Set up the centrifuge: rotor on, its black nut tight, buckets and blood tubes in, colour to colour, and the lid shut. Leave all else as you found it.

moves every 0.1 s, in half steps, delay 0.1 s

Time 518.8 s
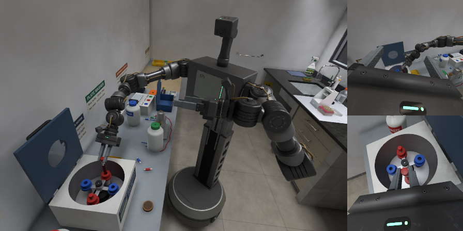C533 R423673399482569430403500525018e438618510 L511574386407507536536532587110e616616357

R499512502
R497522503
R497532503
R499536502
R501548502
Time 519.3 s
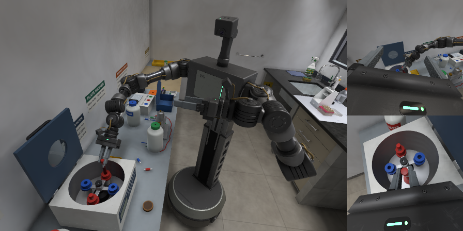C533 R423678400482570430403500525018e439621510 L511574386407507536536532587110e616616357

R502554501
R500558500
R500558500
R499552502
R499542502
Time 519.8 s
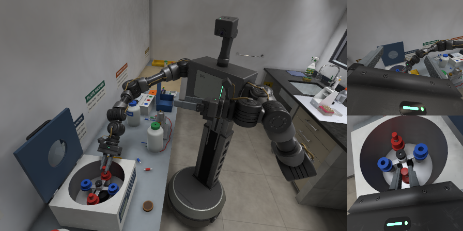C533 R423691400482570430403500525018e441627509 L511574386407507536536532587110e616616357

R500522500
hold
hold
hold
hold
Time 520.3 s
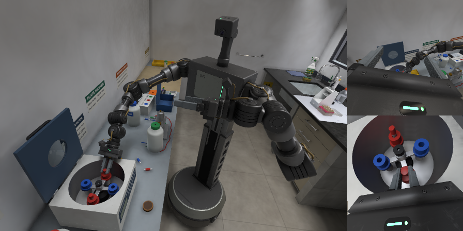C533 R423695400481569430403499525018e443630508 L511574386407507536536532587110e616616357

R500502500501500498512
hold
hold
hold
hold
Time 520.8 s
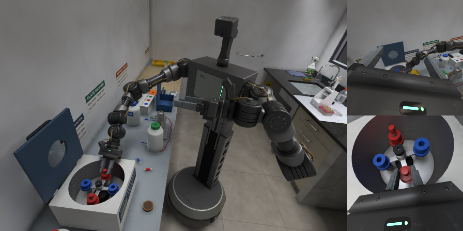C533 R423696400482570430403500525030e443630508 L511574386407507536536532587110e616616357

hold
hold
hold
R500470500
R500442506500502500500
R495422532500508500500
